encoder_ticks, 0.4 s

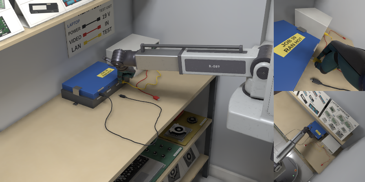R joints -11 83 187 -40 -80 112, 765 18 71, 26 0 -97, 0 -100 0, 0, tips 15 35 121, 16 58 122, 7 33 70, -8 29 64, -17 31 56. Torso joints 692. Base. Camera -300 1497 1074, 47 -72 -51, -84 -54 -2
1921,2992,187,1594,1142,3328,0,15,35,121,16,58,122,7,33,70,-8,29,64,-17,31,56,692,0,0,2048

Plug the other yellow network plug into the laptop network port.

1921,2991,195,1594,1144,3328,0,22,70,101,24,22,103,7,33,70,-8,29,63,-16,31,57,692,0,0,2048
